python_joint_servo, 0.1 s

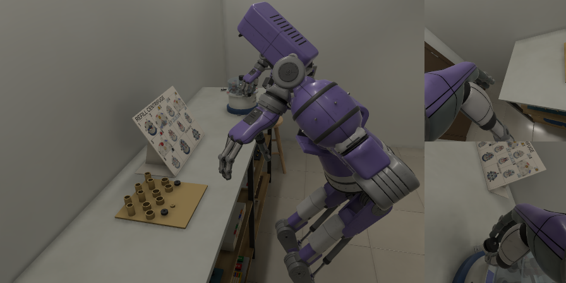R joints -46 59 90 66 116 -83 -91, 196 -701 139, 13 -20 -97, 86 52 1, 28, tips 15 26 124, 24 70 126, 7 69 125, -10 40 66. L joints 138 97 -56 129 90 -109 49, 332 398 341, 0 0 -100, -92 -39 0, 96, tips 15 12 123, 21 -106 124, 4 -106 125, -13 -107 122. Torso joints 367. Base. Camera 394 1044 731, 2 -89 -45, -100 2 -7
right.servo_j([-0.798, 1.037, 1.571, 1.157, 2.021, -1.445, -1.581])
right.gripper.move(0.028)
right.move_thumb(0.015, 0.026, 0.124)
right.move_index(0.024, 0.070, 0.126)
right.move_middle(0.007, 0.069, 0.125)
right.move_ring(-0.010, 0.040, 0.066)
left.servo_j([2.412, 1.691, -0.979, 2.246, 1.577, -1.898, 0.859])
left.gripper.move(0.096)
left.move_thumb(0.015, 0.012, 0.123)
left.move_index(0.021, -0.106, 0.124)
left.move_middle(0.004, -0.106, 0.125)
left.move_ring(-0.013, -0.107, 0.122)
torso.move(0.367)
base.move(0.000, 0.000, 0.000)

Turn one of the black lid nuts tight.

right.servo_j([-0.785, 1.123, 1.557, 1.021, 2.042, -1.573, -1.741])
right.gripper.move(0.026)
right.move_thumb(0.016, 0.026, 0.125)
right.move_index(0.023, 0.068, 0.126)
right.move_middle(0.006, 0.067, 0.125)
left.servo_j([2.411, 1.688, -0.979, 2.246, 1.575, -1.899, 0.862])
